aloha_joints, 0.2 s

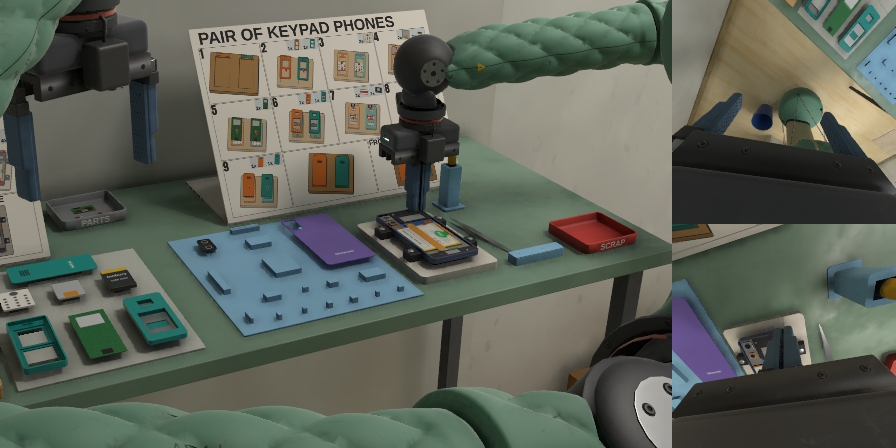R joints 119 62 -116 119 -79 84 -103, 657 -329 37, 0 0 -100, -39 -92 0, 2. L joints 120 65 -83 120 -61 112 -118, 550 327 302, 0 0 -100, 0 -100 0, 110. Torso joints 489. Camera -111 798 604, 58 -71 -41, -77 -64 3
[2.086, 1.127, -1.440, 2.094, -1.057, 1.953, -2.058, 1.00, 2.070, 1.088, -2.017, 2.082, -1.376, 1.464, -1.804, 0.02, 0.489]

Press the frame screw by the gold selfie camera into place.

[2.086, 1.127, -1.440, 2.094, -1.057, 1.953, -2.058, 1.00, 2.070, 1.086, -2.016, 2.081, -1.372, 1.467, -1.806, 0.11, 0.489]
